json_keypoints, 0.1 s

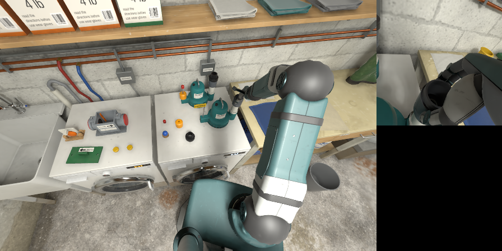R 690 53 195, 11 28 -95, 95 -33 1, 50, tips 15 13 124, 21 78 125, 4 79 126. Base. Head 15 58. Camera 6 191 879, 51 14 -85, 26 -97 0
{"arm": {"points": [677.1, 20.0, 309.7, 656.8, 64.7, 194.7, 723.3, 41.8, 195.6], "thumb": [15.0, 12.7, 124.4], "index": [21.3, 77.5, 125.3], "middle": [3.8, 78.5, 125.7]}, "base": [0.0, 0.0, 0.000], "head": [0.262, 1.012]}

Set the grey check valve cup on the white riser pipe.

{"arm": {"points": [676.0, 19.9, 306.6, 653.8, 65.2, 191.5, 724.1, 41.1, 192.5], "thumb": [15.0, 9.7, 124.4], "index": [21.3, 80.5, 125.3], "middle": [3.8, 81.6, 125.7]}, "head": [0.260, 1.010]}
